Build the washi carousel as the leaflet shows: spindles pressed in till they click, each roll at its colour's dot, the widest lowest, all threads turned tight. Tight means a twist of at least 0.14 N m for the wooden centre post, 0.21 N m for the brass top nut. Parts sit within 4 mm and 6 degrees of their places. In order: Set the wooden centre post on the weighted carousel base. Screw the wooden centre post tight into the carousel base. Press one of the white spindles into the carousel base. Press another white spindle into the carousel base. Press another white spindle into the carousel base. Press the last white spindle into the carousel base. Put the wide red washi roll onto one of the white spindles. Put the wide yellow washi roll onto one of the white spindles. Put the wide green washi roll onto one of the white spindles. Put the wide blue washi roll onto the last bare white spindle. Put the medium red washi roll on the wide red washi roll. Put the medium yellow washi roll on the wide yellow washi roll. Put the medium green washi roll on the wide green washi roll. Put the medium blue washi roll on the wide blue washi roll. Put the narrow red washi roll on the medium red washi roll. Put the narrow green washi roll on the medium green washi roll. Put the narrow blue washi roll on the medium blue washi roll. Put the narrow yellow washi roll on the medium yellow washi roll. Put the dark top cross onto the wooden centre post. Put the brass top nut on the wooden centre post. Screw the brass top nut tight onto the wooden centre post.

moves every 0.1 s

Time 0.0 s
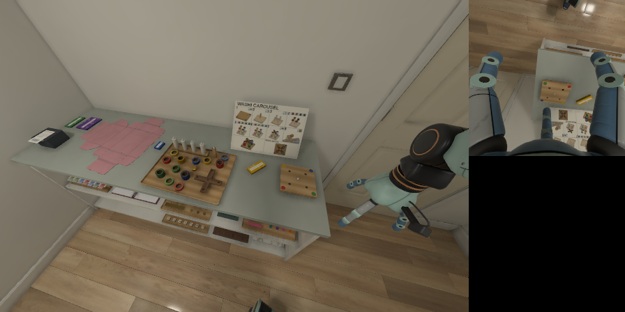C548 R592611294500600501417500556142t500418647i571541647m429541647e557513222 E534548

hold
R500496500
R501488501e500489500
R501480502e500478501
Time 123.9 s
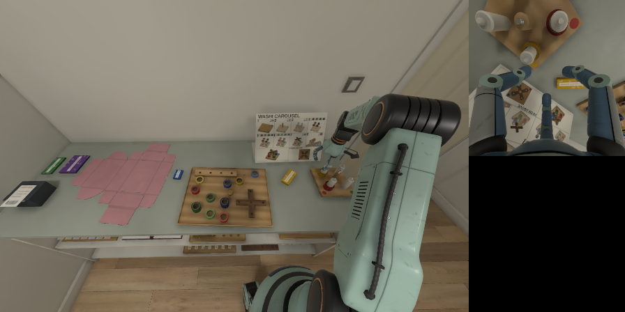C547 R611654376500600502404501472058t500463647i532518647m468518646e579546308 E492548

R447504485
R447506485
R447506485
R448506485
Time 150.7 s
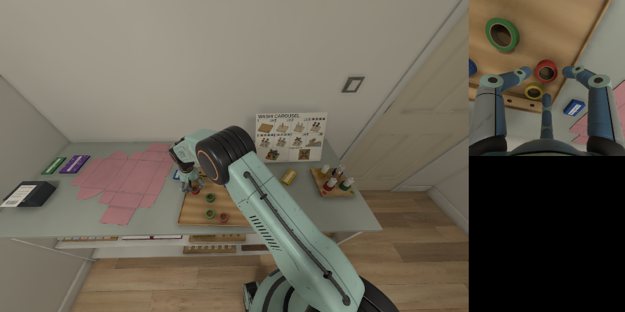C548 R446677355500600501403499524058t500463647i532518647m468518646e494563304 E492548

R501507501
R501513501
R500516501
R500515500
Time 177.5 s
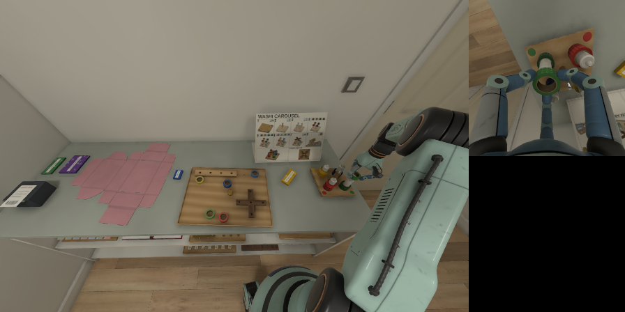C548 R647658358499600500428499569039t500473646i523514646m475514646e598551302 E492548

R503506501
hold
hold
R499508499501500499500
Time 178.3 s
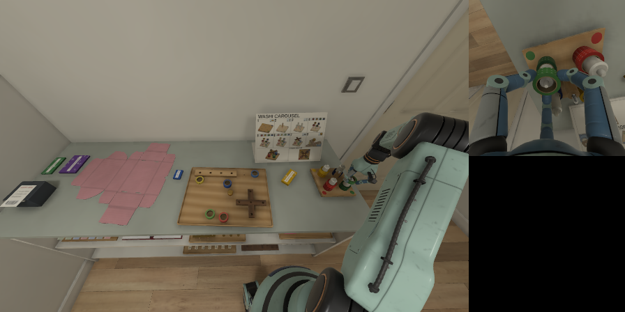C548 R647667358501600501428500569039t500473646i523514646m475514646e599555304 E492548

R500525500
R500520500
R500511500
hold
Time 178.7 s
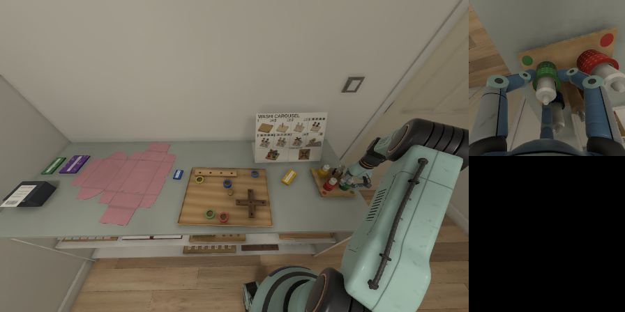C548 R647674358501600501428500569039t500473646i523514646m475514646e601560306 E492548

R500501500
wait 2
R500499500t500509497i488493496m511494496
R500498500t500503499i496498499m504498499
R500495500t500499500i501500500m499500500
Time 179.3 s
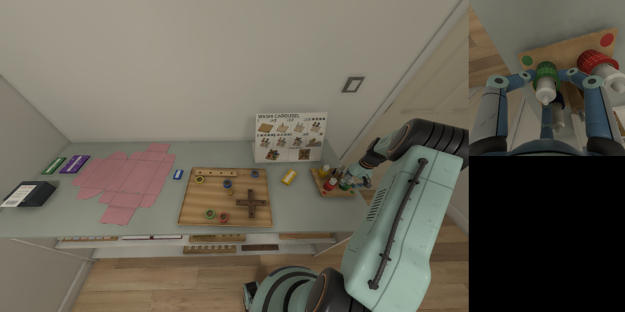C548 R647674358501600501428500569040t500472646i524514646m475514646e601560306 E492548

R500491500t500497500i502501500m497501500
R500482500t500495500i504502500m496502500
R499471500
R494461500t500497500i504502500
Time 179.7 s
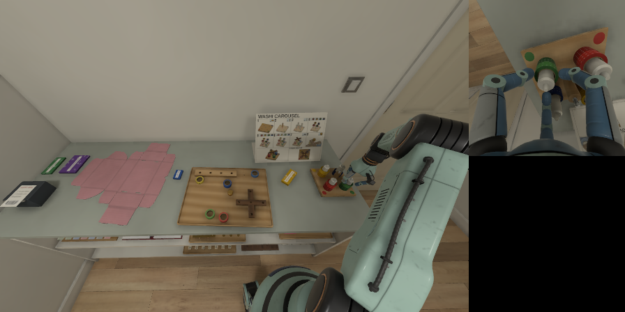C548 R647666359501600502428500569049t500467646i527516646m471516646e599555304 E492548

R485458501499499500500t500498500m499501500
R468471502499497500500i502501500m499501500
R453488502500495500500i502501500
R447499502500494500500t500499500
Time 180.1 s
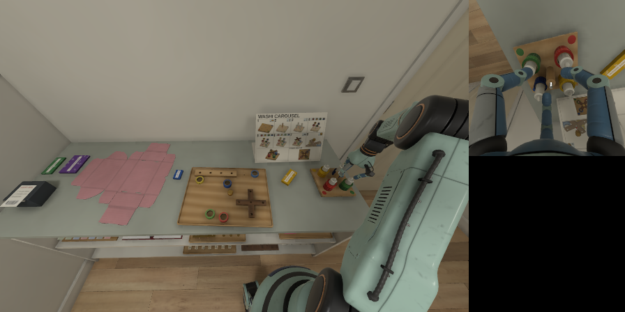C547 R637654359501600501425500567052t500466646i529517646m470517646e589543301 E492548

R447504502499494501500
R446507503499493501500
R447507503500493501500
R446507502500492501500
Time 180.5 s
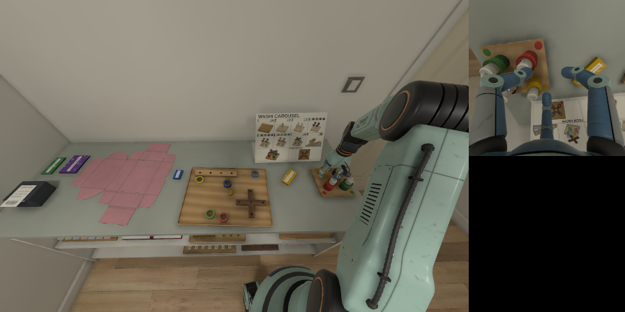C548 R610656360501600501418500558054t500465646i531518646m470517646e578538301 E492548

R446507501500491500500
R446507502500491500500
R446507503500491501500
R447507503500491501500
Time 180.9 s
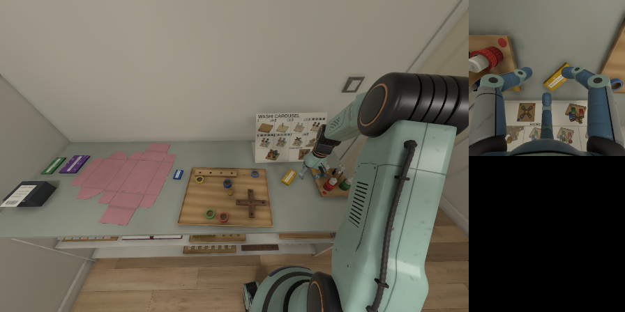C548 R590659361501600501412501548054t500465646i531518646m470517646e567535303 E492548

R446507502500490501500
R447507502500490501500
R448507502500491501500
R448507502500491501500
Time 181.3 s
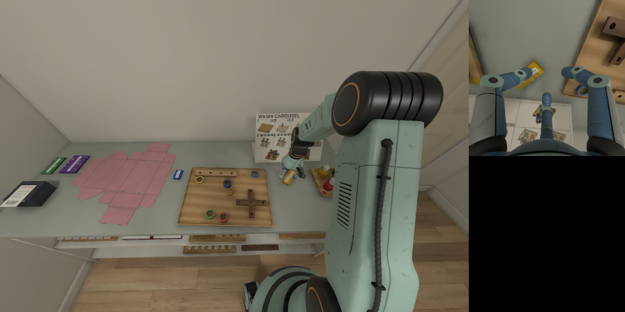C548 R563663362501600501406500533054t500465646i531518646m470517646e555535304 E492548

R447507502500491500500
R446507502500491500500
R447507502500491501500
R447508502500491501500
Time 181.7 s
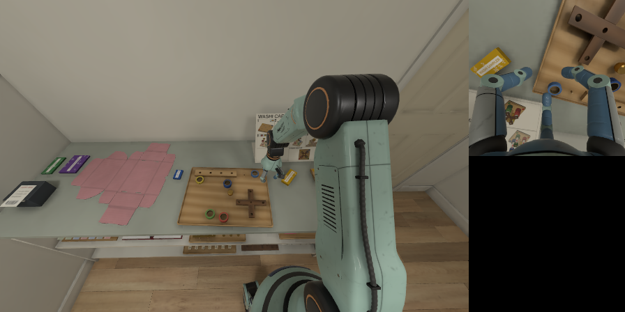C548 R542665363501600501402501521054t500465646i531518646m470517646e544537306 E492548

R446508503500491501500
R446507503500492501500
R447507502500493501500
R447508502500493501500
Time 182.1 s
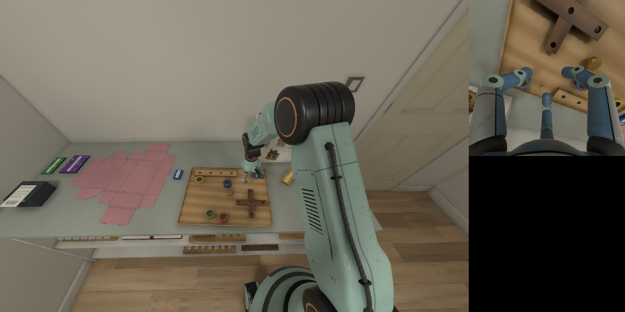C548 R515669364500600501400500507054t500465646i531518646m470517646e531542308 E492548

R448508503500494501500
R452510502500495500500
R458511502500495500500
R471512501
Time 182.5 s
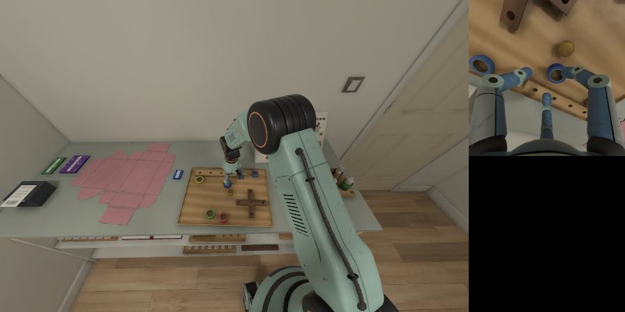C548 R494673365501600500400501499054t500465646i531518646m470517646e520549310 E492548

R482512501501499501500
R492507500
R498502500
hold
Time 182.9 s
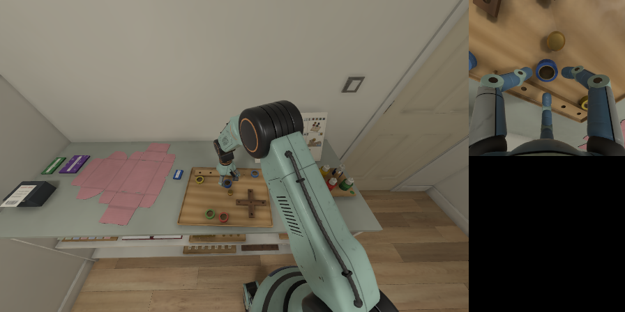C548 R489676365500600501400500498054t500465646i531518646m470517646e517552311 E492548

hold
R500507500500501500500
R500514500500503501500
R500517501
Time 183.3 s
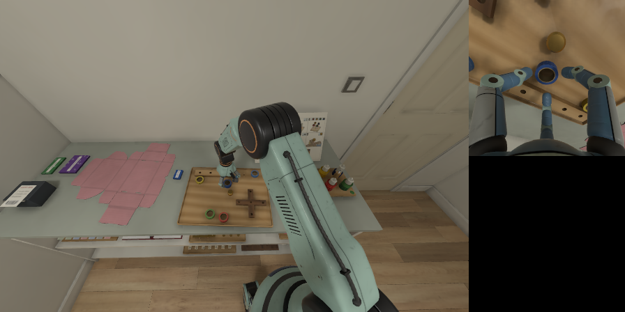C547 R489679365500600501400500499054t500465646i531518646m470517646e516554312 E492548

R501516501500501500500
R500515500
R500512500
R500506500
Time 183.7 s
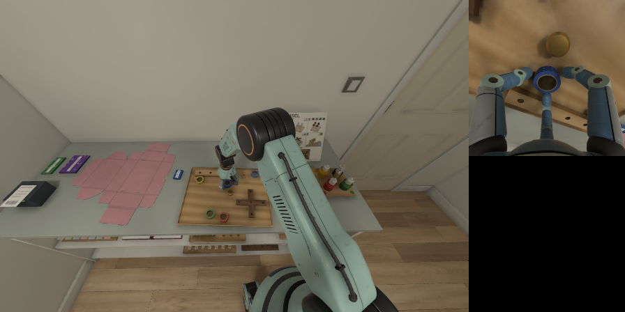C548 R489686365500600501400500501054t500465646i531518646m470517646e515558314 E492548

hold
hold
hold
Rt500504500i496498500m503498500
hold
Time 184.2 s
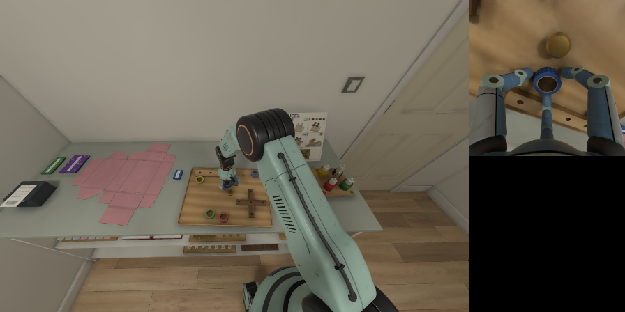C548 R489686365500600501400500501053t500466646i530517646m470517646e515558314 E492548

Rt500504500i496498500
Rt500504500i496498500m503498500
Rt500504500i496498500m503498500
Rt500504500i496498500m503498500
Rt500499500i500499500m500501500
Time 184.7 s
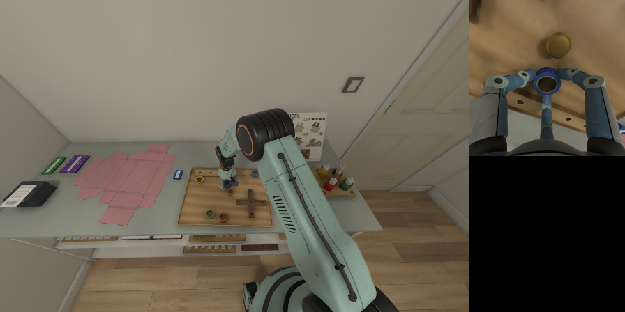C548 R489686365500600501400500501043t500471646i525515647m474515646e515558314 E492548

Rt500504499i494496498m506497499
Rt500509497i488493495m512493496
Rt500513495i483491492m516491493
R500499500i484491493
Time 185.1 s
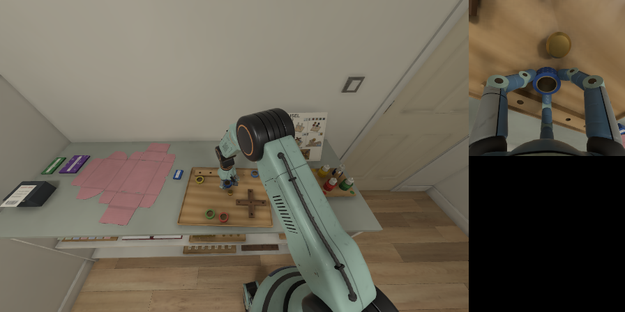C548 R489686365500600501400500501040t500472646i524514646m475514646e515558314 E492548

R500489500
R502478500
R513470501500503500500m514491494
R527467502500507500500
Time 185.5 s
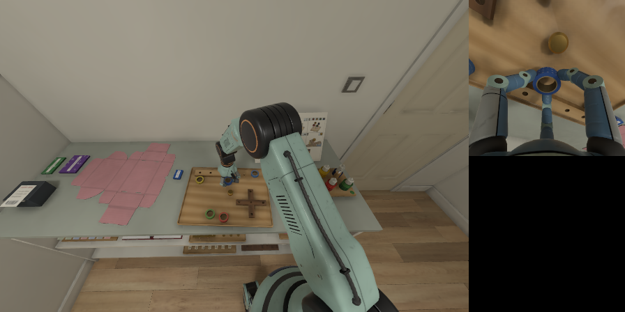C548 R492678366500600501400500502039t500473646i524514646m476514646e518552312 E492548

R540473504499509500500
R547483504499511500500
R551489505500512500500
R552492505500512499500
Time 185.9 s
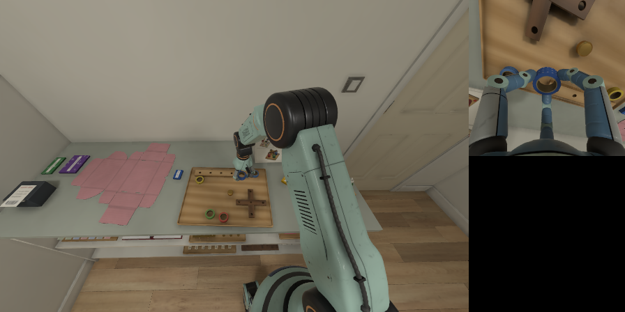C548 R509669367499600501401499516039t500473646i524514646m476514646e530544309 E492548

R552493505499512499500
R553493505499513500500
R552493505500512500500
R552493505500512499500
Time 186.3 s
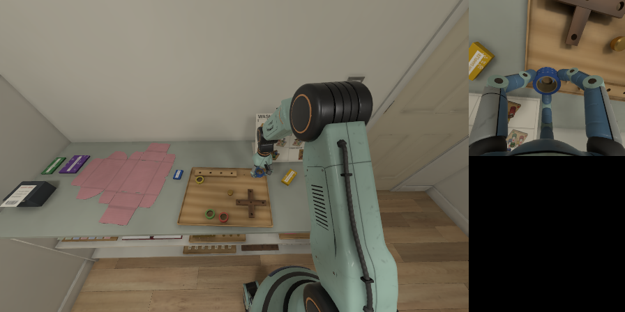C548 R535666370499600501407499537039t500473646i524514646m476514646e542541309 E492548

R552494505500512499500
R552494505500512499500
R554493505500512499500
R553493505500512500500
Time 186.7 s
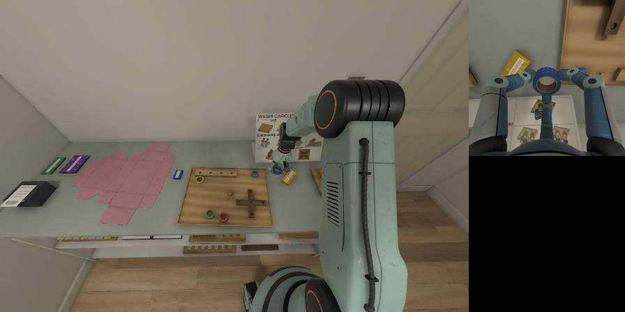C548 R555663371500600501414499551039t500473646i524514646m476514646e554540309 E492548

R552493505500513500500
R552493505500513499500
R553493505500512499500
R552494505500512499500
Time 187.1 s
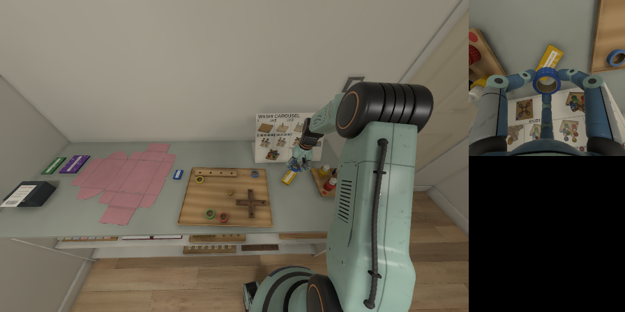C548 R582660374499600501427499568039t500473646i524514646m476514646e565541309 E492548

R552494505500512499500
R552493505500512500500
R552493505500512500500
R553494505500512499500
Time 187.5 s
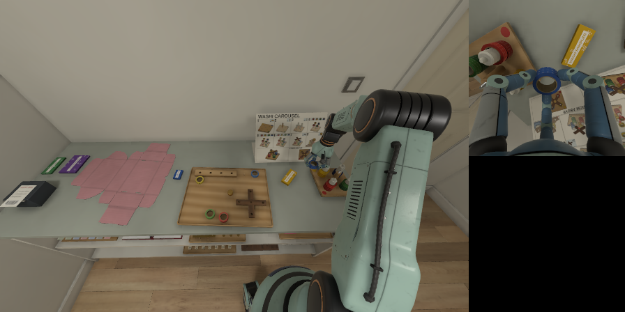C548 R602657376499600501439499579039t500473646i524514646m476514646e576546310 E492548

R553494505500513499500
R551494505500513499500
R552494505500512499500
R552496505501512500500
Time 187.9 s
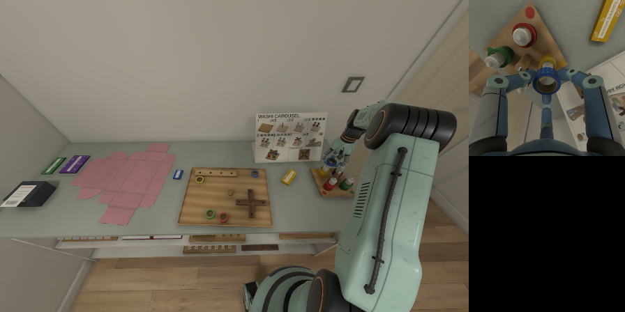C548 R628654378500600500457500590039t500473646i524514646m476514646e588554311 E492548

R549501505501511500500
R540506504500509499500
R528510503500507499500
R515513502
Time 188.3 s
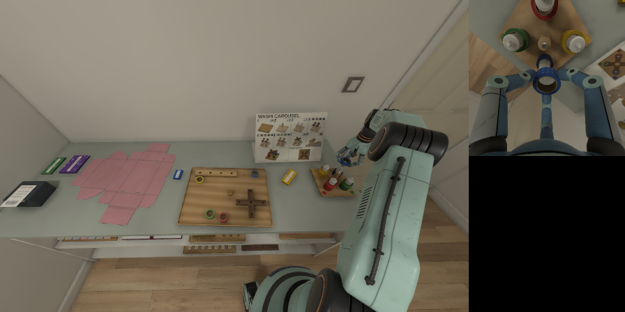C548 R646656380500600500471500596039t500473646i524514646m476514646e598567312 E492548

R506509501
R502503500500501500500
R500500500500501500500
hold
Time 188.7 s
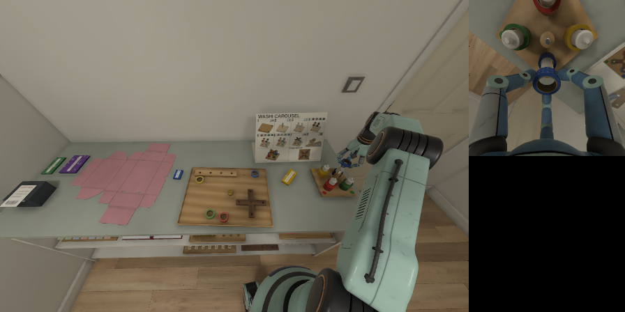C548 R647658380500600500472499596039t500473646i524514646m476514646e599570312 E492548

hold
Ri485493494m514490493
R500505500
R500514500501500499500
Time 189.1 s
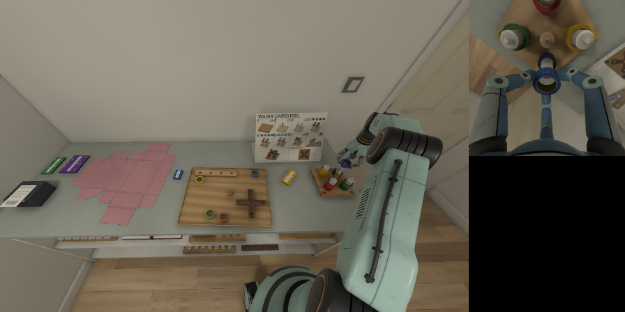C547 R647660380500600501472499596039t500473646i523514646m475513646e599570313 E492548

R499519500
R499517500500500499500
R500518500
R500525500
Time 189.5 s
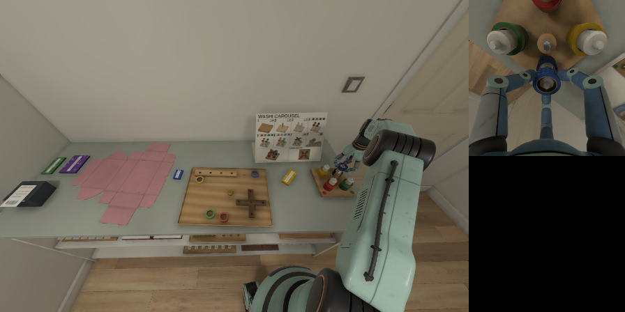C547 R647668380501600501472499596039t500473646i523514646m475513646e599573314 E492548

R500525500
R500515501
R500506500
R500502500i486491494m515491493
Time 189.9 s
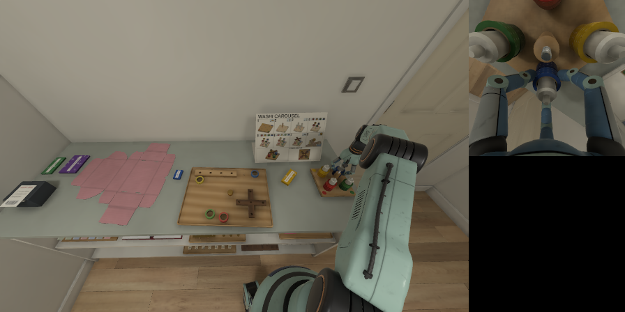C548 R647674380501600501472499596039t500473646i523514646m475513646e600577315 E492548

hold
hold
Rt500509497i489494496m511493496
R500499500t500503499i496498499m504498499
R500496500t500499500i501501500m499500500
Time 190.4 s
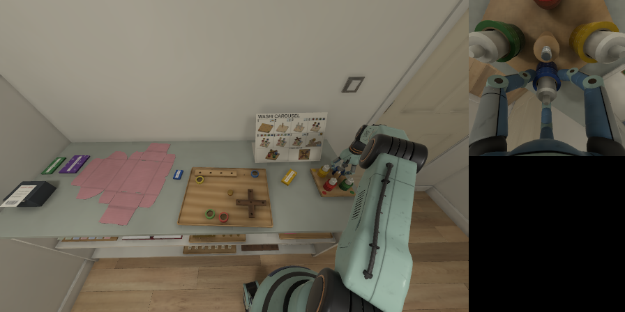C548 R647674380501600501472499596040t500472646i524514646m475513646e600577315 E492548

R500491500t500497500i503502500m497501500
R500480500t500495500i504502500m496502500
R499469499i503502500
R493461497500499500500i503502500m498502500
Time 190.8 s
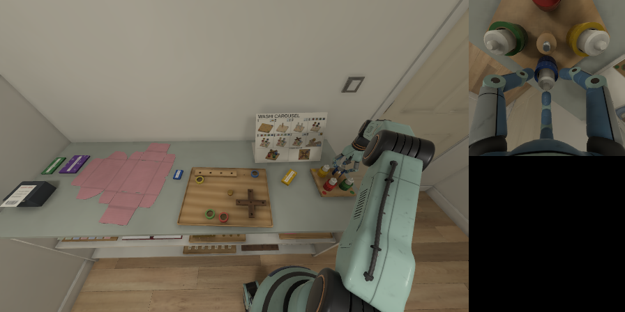C548 R647668380501600501472499596048t500468646i527516646m472515646e599572313 E492548

R485457494t500498500m499502500
R470471489500498500500i502501500m499502500
R456487484499496501500
R450498481499495501500
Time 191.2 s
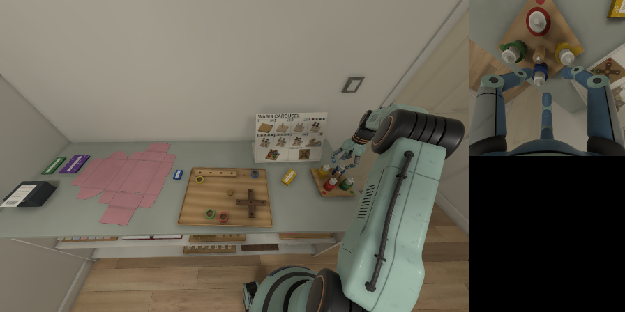C547 R635653375501600502469499595053t500465646i530517646m470517646e591554309 E492548

R449503481499495500500
R449506481499494500500
R449507480500493501500
R449507480500493501500
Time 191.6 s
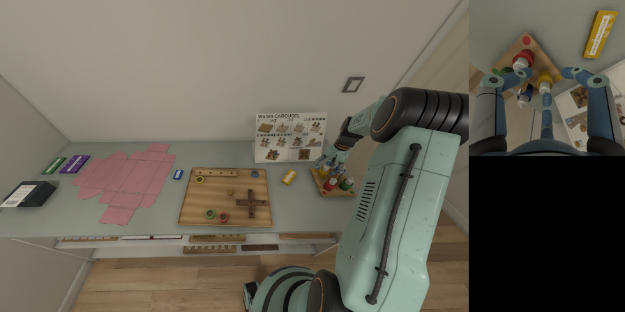C548 R612656367501600502460499592054t500465646i530517646m470518646e579541304 E492548

R450506481499493501500
R448506481499493501500
R449506480499493501500
R449507480499492501500
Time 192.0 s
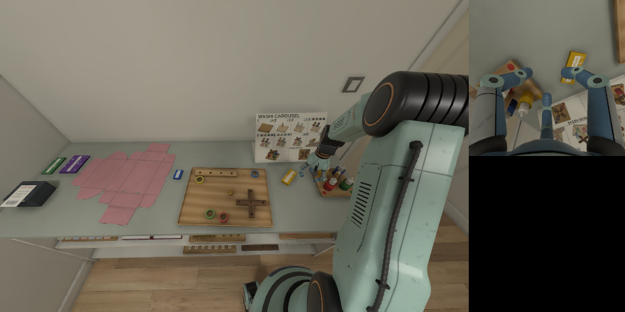C548 R589659358501600501450499587054t500465646i530518646m470518646e568534301 E492548

R450507481500492501500
R450506481500492500500
R449506480499492500500
R449507481499492501500
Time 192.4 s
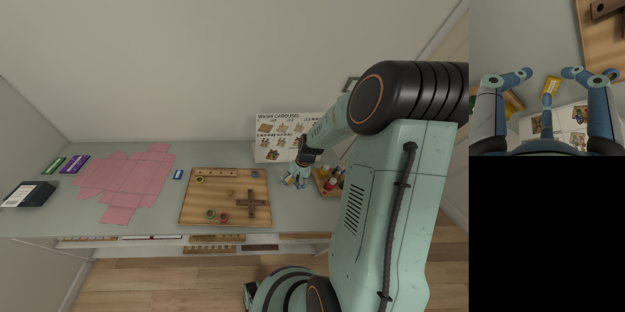C548 R570661351501600501441500581054t500465646i530517646m470518646e557529298 E492548

R449507481500492501500
R450506481500492501500
R450507481500492501500
R449507481500492501500
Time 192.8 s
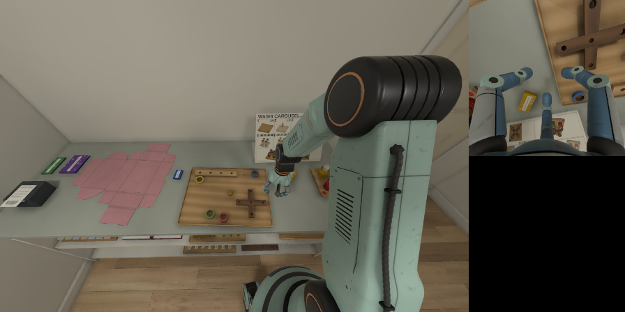C547 R544665341501600501431500572054t500465646i530518646m470518646e546528296 E492548

R449506481499492501500
R449506481499493501500
R450507481500493501500
R450507481500493501500
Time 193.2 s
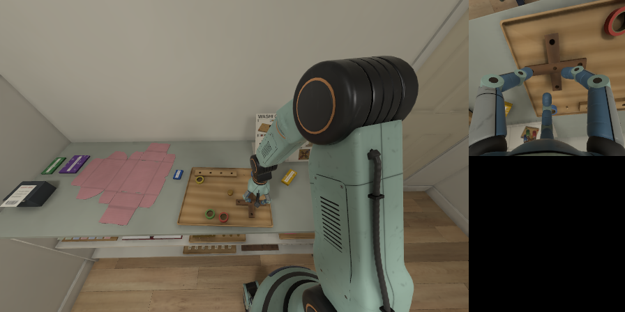C548 R522668333501600501423500564054t500465646i530518646m470518646e534528294 E492548

R450507482500494501500
R449508481500494501500
R450508482499495501500
R454509483499496501500
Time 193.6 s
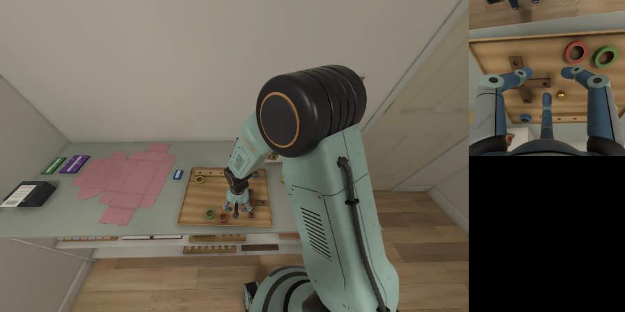C548 R499671324500600501417500556054t500465646i530518646m470518646e521531292 E492548

R461511485500497501500
R471513489500498501500
R482512493500498501500
R492507498
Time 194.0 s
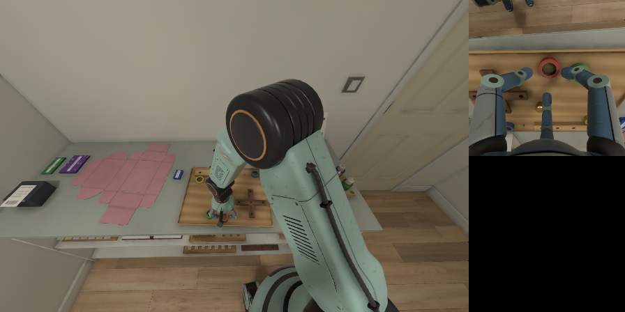C547 R487676320500600501416500554054t500465646i530518646m470518646e512535292 E492548

hold
hold
hold
R500508500
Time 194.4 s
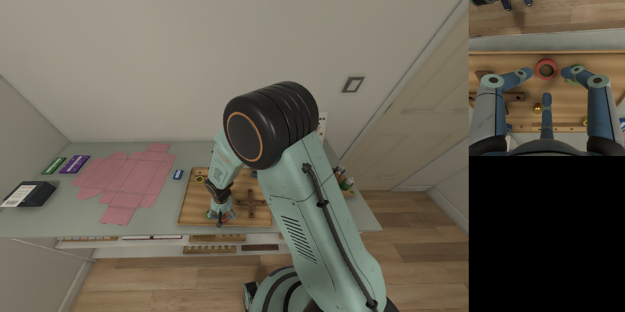C548 R486677319499600501415499553054t500465646i530518646m470518646e511535292 E492548

R500515500
R500517500
R500517500
R501515500
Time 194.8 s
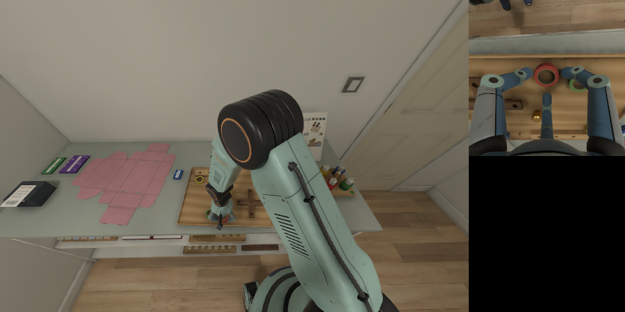C548 R486684319499600501415499553054t500465646i530518646m470518646e508540296 E492548

R500511500
R500506500
hold
hold
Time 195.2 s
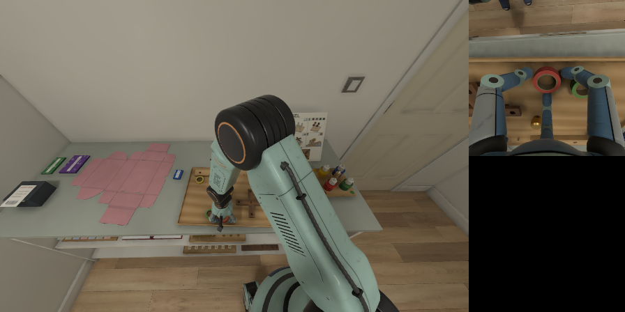C548 R486687319499600501415499553054t500465646i530518646m470518646e507543298 E492548

hold
Rt500504500i496498500m503498500
hold
Ri496498500m503498500
Rt500504500i496498500m503498500
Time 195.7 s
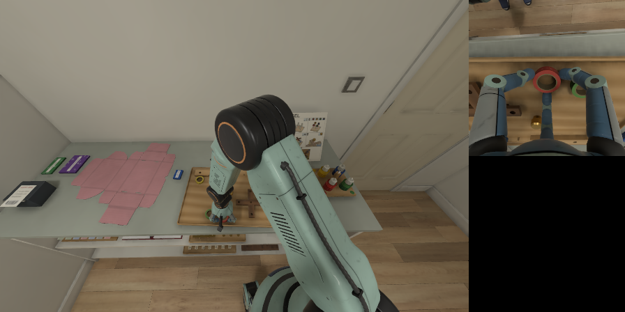C548 R486687319499600501415499553046t500469646i526516646m473516646e507543297 E492548

Ri496498500m503498500
Rt500504500i496498500m503498500
Rt500499500i500499500m500499500
Rt500504499i494496498m506496498
Rt500509497i488492495m513493495
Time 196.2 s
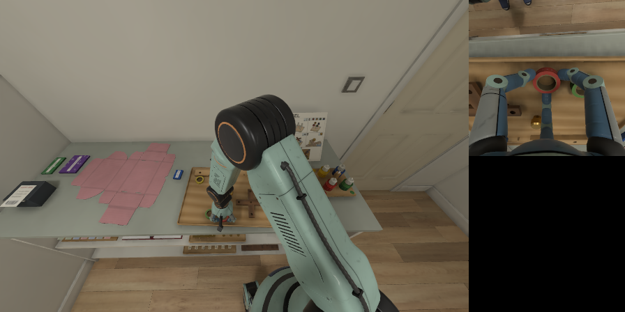C548 R486687319499600501415499553041t500471646i524514646m475514646e507543297 E492548

Rt500513495i484491492m516491493
R500494500
R500484500
R507474502i486491494m515492494
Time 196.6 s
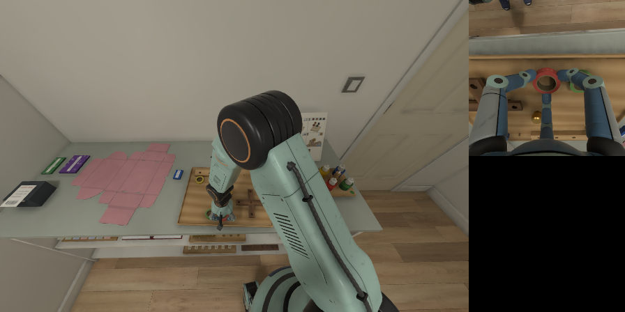C548 R486682319499600501415499553039t500472646i523514646m475514646e508540296 E492548

R519467505
R531469508499499500500
R541479511499498500500
R547487514500498499500
